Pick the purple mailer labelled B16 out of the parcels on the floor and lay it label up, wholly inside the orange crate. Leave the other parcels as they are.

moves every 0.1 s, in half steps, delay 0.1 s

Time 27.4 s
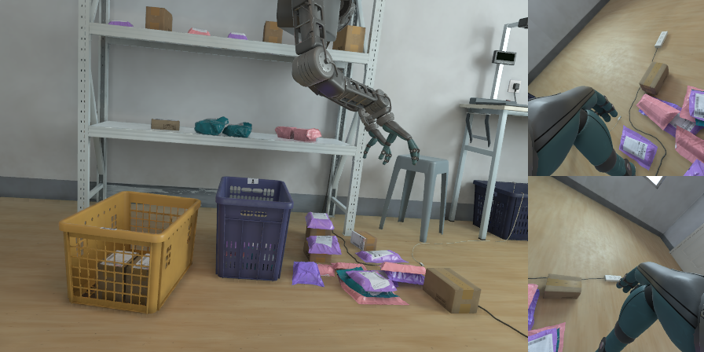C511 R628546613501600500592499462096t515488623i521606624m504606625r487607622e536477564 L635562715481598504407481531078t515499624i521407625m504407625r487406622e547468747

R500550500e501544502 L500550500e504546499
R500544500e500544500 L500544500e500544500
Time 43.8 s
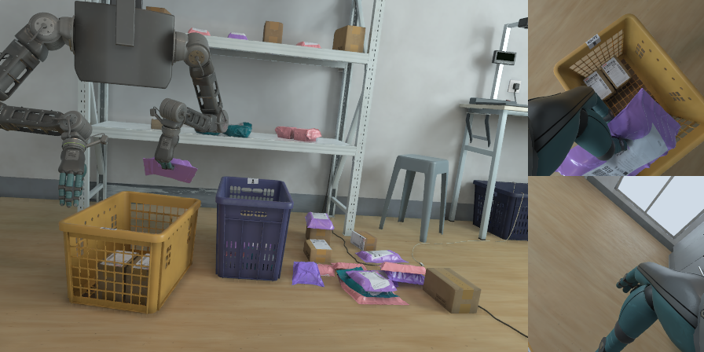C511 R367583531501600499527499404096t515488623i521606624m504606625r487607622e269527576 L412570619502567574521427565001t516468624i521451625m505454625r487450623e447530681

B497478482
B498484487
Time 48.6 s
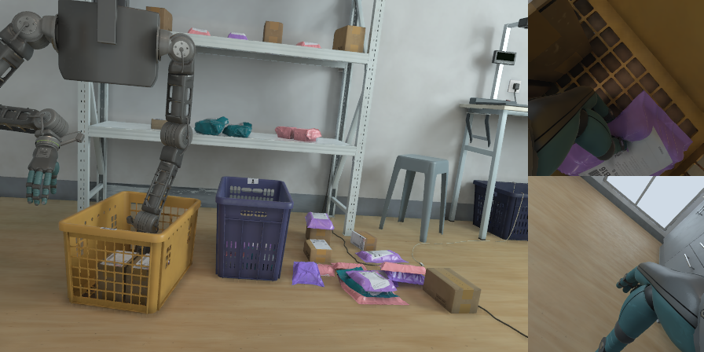C511 R353583530501600499522499402096t515488623i521606624m504606625r487607622e259527579 L396673637507560580522421558006t515468624i522447626m502448626r487444623e421544648

L500488500469492494500t500520500i499476499m502473499r502481498
L498496494465492496500t500522499i499474497m501478499r502481498
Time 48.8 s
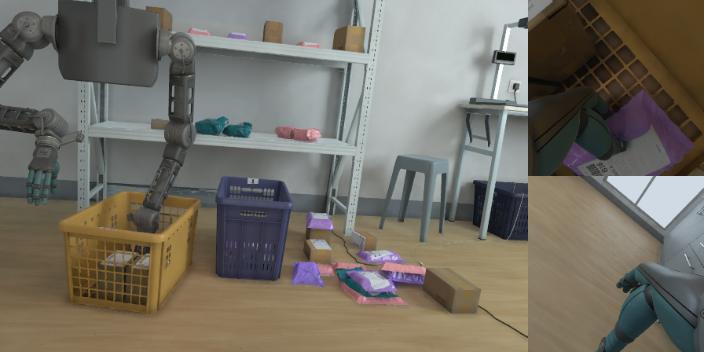C511 R353583530501600499522499402096t515488623i521606624m504606625r487607622e259527579 L396672637506568573519427566019t515471624i521436626m504438626r487437622e423542655

L500500492465492496500t500513499i499485498m501488499r502480497
L499504488466492497500t500502500i500498500m500499500r501486498
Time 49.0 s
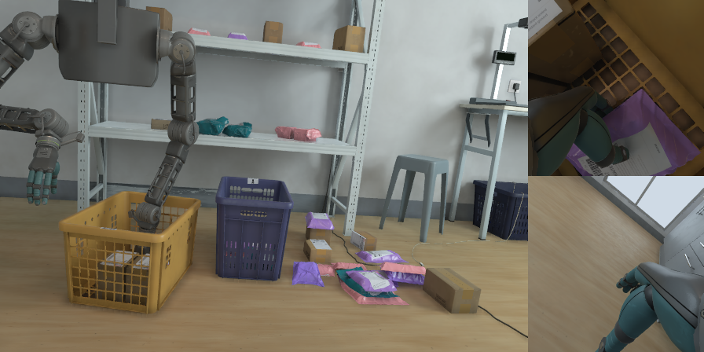C511 R353583530501600499522499402096t515488623i521606624m504606625r487607622e259527579 L396672636505576565516436575051t515486624i521419624m504421625r488423621e423540660

L500504485466490497500t500497500i501505501
L498500486468490497500r500500501
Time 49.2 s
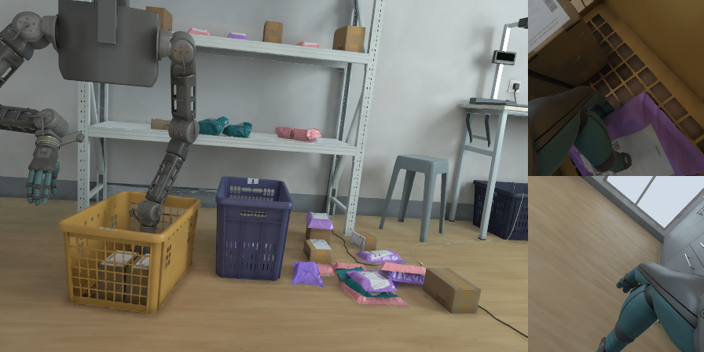C511 R353583530501600499522499402096t515488623i521606624m504606625r487607622e259527579 L396672634504583555513445583052t515487624i520418624m505421625r489413619e421539664

L496496487470492496500t500498500r499507502
L497488488475494499500r499509502
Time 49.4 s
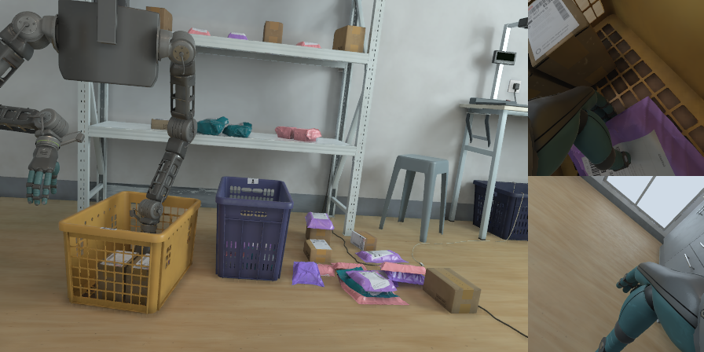C511 R353583530501600499522499402096t515488623i521606624m504606625r487607622e259527579 L396672632503589545509455589048t515485624i521422625m504422625r489413620e417538667

L499478490479498500500r499507501
L504464493
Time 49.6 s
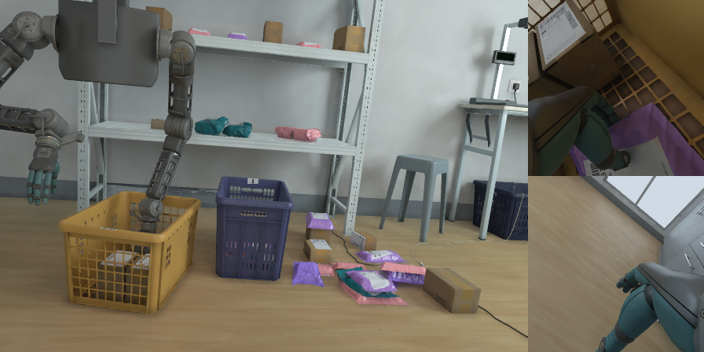C511 R353583530501600499522499402096t515488623i521606624m504606625r487607622e259527579 L395671630502593537507463592048t515484624i521422625m504422625r488419621e415536671

L505450496
L504430499
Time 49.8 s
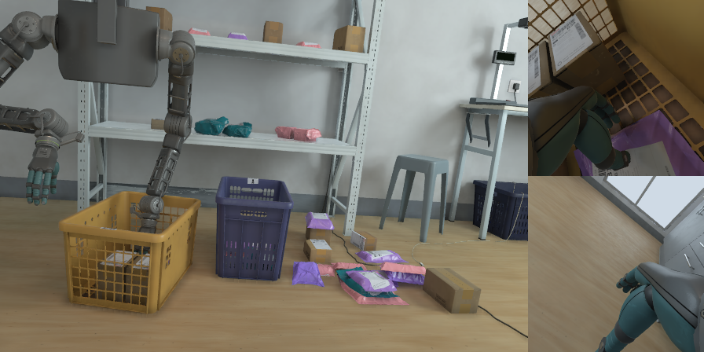C511 R353583530501600499522499402096t515488623i521606624m504606625r487607622e259527579 L395667630503594534508466594048t515484624i521422625m504422625r488421621e417533676

L501414502t500507500i500494500m500494500r500494500e545460562
L499404502t500518500i500482500m500482500r500483500e549456561
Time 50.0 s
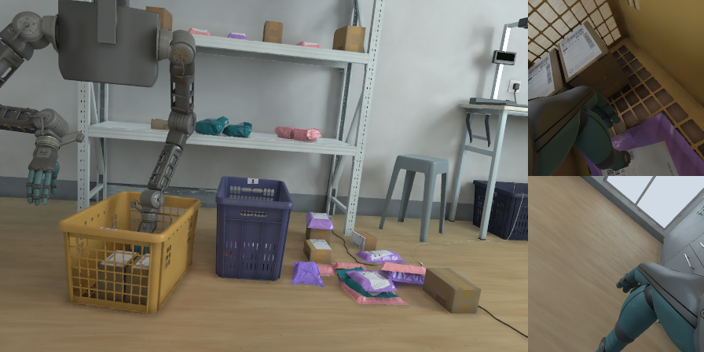C511 R353583530501600499522499402096t515488623i521606624m504606625r487607622e259527579 L396659629503594534508466594048t515484624i521422625m504422625r488421621e421529682

L499398502t501524500i500476500m500474500r500473500
L498396501t500521499m500478500
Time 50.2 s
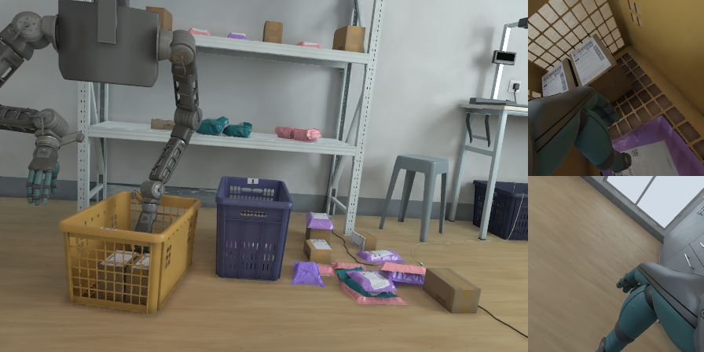C511 R353583530501600499522499402096t515488623i521606624m504606625r487607622e259528579 L395649630503594534508466594070t515495624i521411625m504411626r488411622e425525688

L500396500t500512498
L500396500i500496499
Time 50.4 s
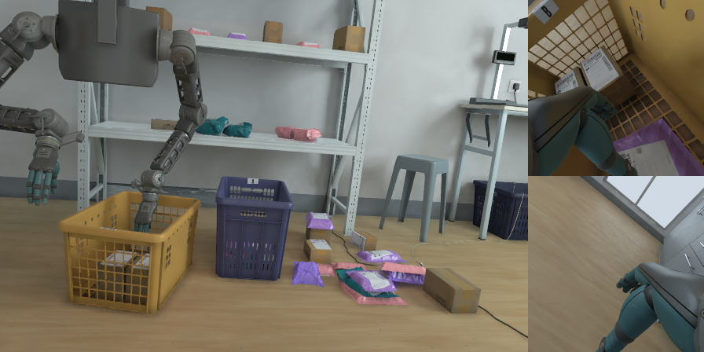C511 R353583530501600499522499402096t515488623i521606624m504606625r487607622e259528579 L395638630503594534508466594096t515509624i522398625m504396626r488395622e428519694

L501394502500500500500
L502394501t500501500
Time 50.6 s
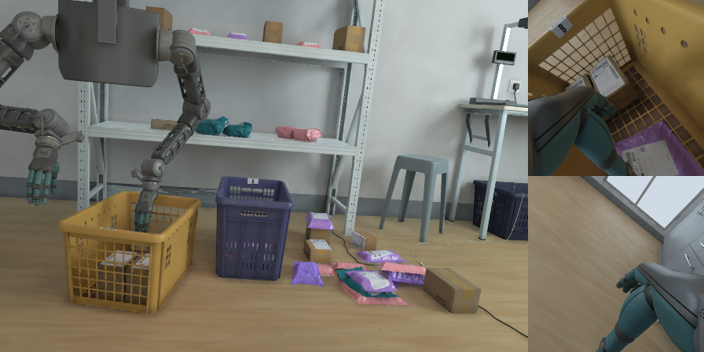C511 R353583530501600499522499402096t515488623i521606624m504606625r487607622e259528579 L395627630503594534508466594096t515511623i522396625m504394625r488394621e431514698

L502398501e528450531
L502404499e547460518
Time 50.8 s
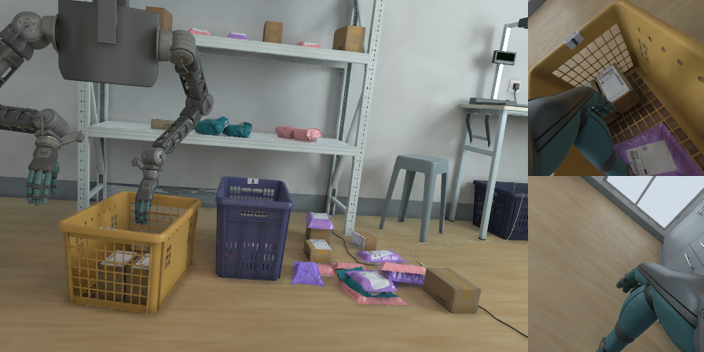C511 R353583530501600499522499402096t515488623i521606624m504606625r487607622e259527579 L395616630503594534508466594096t515512623i522395624m504394625r488394621e433508702

L500412500e562470505
L500426500e563480496
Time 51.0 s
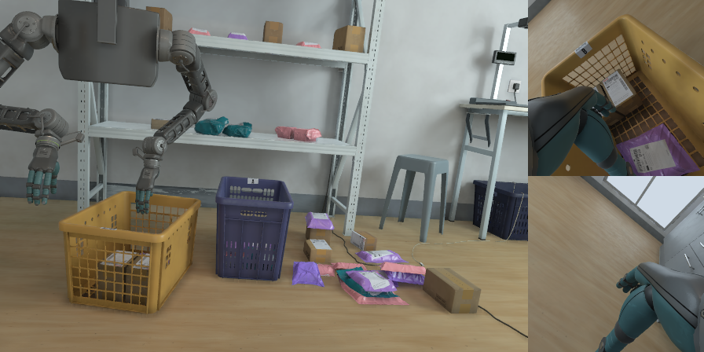C511 R353583530501600499522499402096t515488623i521606624m504606625r487607622e259527579 L395606630503594534508466594096t515512623i522395624m504394625r488394621e440505702

L500444500e552486493
L500470500e529494493
